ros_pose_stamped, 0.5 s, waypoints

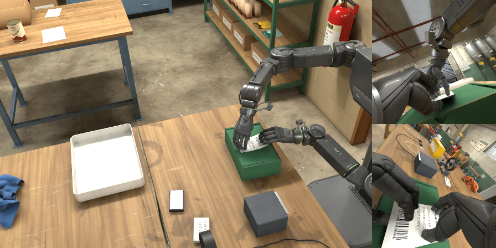R 637 -23 888, -1 -1 -100, 62 78 -1, 44, tips 13 11 105, 17 68 105, 3 67 105, -11 69 102, -23 70 92. L 567 -17 898, 75 -38 -54, -61 -10 -78, 19, tips 12 -22 104, 17 -54 105, 4 -54 105, -10 -54 102, -23 -56 92. Base. Camera 1092 974 1915, -16 -75 -64, -96 27 -6
right_pose: {position: {x: 0.6366, y: -0.0228, z: 0.8877}, orientation: {x: -0.331, y: -0.944, z: 0.007, w: 0.002}}
right_gripper: {position: 0.0440}
right_thumb: {thumb_x: 0.0130, thumb_y: 0.0109, thumb_z: 0.1047}
right_index: {index_x: 0.0175, index_y: 0.0677, index_z: 0.1053}
right_middle: {middle_x: 0.0034, middle_y: 0.0672, middle_z: 0.1048}
right_ring: {ring_x: -0.0106, ring_y: 0.0687, ring_z: 0.1018}
right_little: {little_x: -0.0228, little_y: 0.0700, little_z: 0.0917}
left_pose: {position: {x: 0.5672, y: -0.0169, z: 0.8977}, orientation: {x: -0.592, y: 0.648, z: -0.448, w: 0.171}}
left_gripper: {position: 0.0195}
left_thumb: {thumb_x: 0.0116, thumb_y: -0.0217, thumb_z: 0.1040}
left_index: {index_x: 0.0173, index_y: -0.0537, index_z: 0.1046}
left_middle: {middle_x: 0.0036, middle_y: -0.0539, middle_z: 0.1050}
left_ring: {ring_x: -0.0103, ring_y: -0.0541, ring_z: 0.1024}
left_little: {little_x: -0.0231, little_y: -0.0560, little_z: 0.0916}
base: {forward: 0.0000, left: 0.0000, turn_left: 0.000}

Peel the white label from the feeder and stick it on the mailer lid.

right_pose: {position: {x: 0.6357, y: -0.0241, z: 0.8843}, orientation: {x: -0.330, y: -0.943, z: -0.037, w: -0.013}}
right_gripper: {position: 0.0464}
right_thumb: {thumb_x: 0.0120, thumb_y: 0.0099, thumb_z: 0.1047}
right_index: {index_x: 0.0178, index_y: 0.0682, index_z: 0.1054}
right_middle: {middle_x: 0.0035, middle_y: 0.0699, middle_z: 0.1058}
right_little: {little_x: -0.0229, little_y: 0.0696, little_z: 0.0917}
left_pose: {position: {x: 0.5373, y: -0.0079, z: 0.9135}, orientation: {x: -0.589, y: 0.654, z: -0.445, w: 0.163}}
left_gripper: {position: 0.0196}
left_thumb: {thumb_x: 0.0140, thumb_y: -0.0221, thumb_z: 0.1044}
left_index: {index_x: 0.0173, index_y: -0.0537, index_z: 0.1056}
left_middle: {middle_x: 0.0037, middle_y: -0.0540, middle_z: 0.1050}
left_little: {little_x: -0.0232, little_y: -0.0555, little_z: 0.0916}
base: {forward: -0.0001, left: 0.0000, turn_left: 0.000}
